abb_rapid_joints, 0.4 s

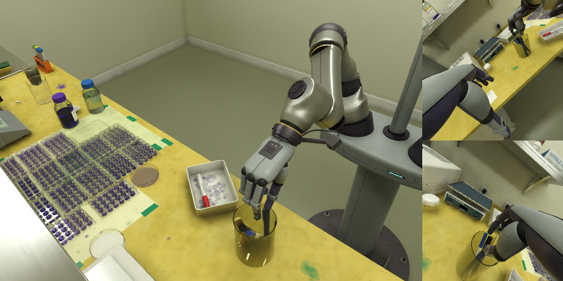R joints -26 46 70 -65 36 66, 730 -34 164, 26 5 -96, 96 -6 26, 8, tips 17 30 137, 24 73 138, 5 37 99, -11 30 88. L joints -20 3 100 -30 48 19, 478 243 232, 0 0 -100, -99 16 0, 106, tips 17 12 136, 28 -115 137, 5 -116 138, -18 -116 134. Camera 1082 232 723, -50 -58 -64, -71 70 -8
T_ROB_R: MoveAbsJ [-26.4,46.3,69.6,-65.2,36.2,66.4], vmax, fine, tool0;
T_ROB_R: g_MoveTo 8.0;
T_ROB_R: Set_thumb [17.0,30.2,136.6];
T_ROB_R: Set_index [24.4,72.8,137.8];
T_ROB_R: Set_middle [5.5,36.5,98.9];
T_ROB_R: Set_ring [-10.9,30.4,88.3];
T_ROB_L: MoveAbsJ [-19.5,3.2,100.3,-30.1,48.2,18.7], vmax, fine, tool0;
T_ROB_L: g_MoveTo 105.6;
T_ROB_L: Set_thumb [16.5,12.1,135.8];
T_ROB_L: Set_index [28.4,-114.9,137.3];
T_ROB_L: Set_middle [5.5,-115.6,137.8];
T_ROB_L: Set_ring [-17.6,-116.1,133.8];

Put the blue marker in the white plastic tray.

T_ROB_R: MoveAbsJ [-26.3,46.6,69.2,-64.4,36.5,65.5], vmax, fine, tool0;
T_ROB_R: g_MoveTo 13.6;
T_ROB_R: Set_thumb [15.9,24.7,137.7];
T_ROB_R: Set_index [24.1,73.0,137.9];
T_ROB_R: Set_middle [5.5,36.6,99.0];
T_ROB_R: Set_ring [-10.9,30.4,88.5];
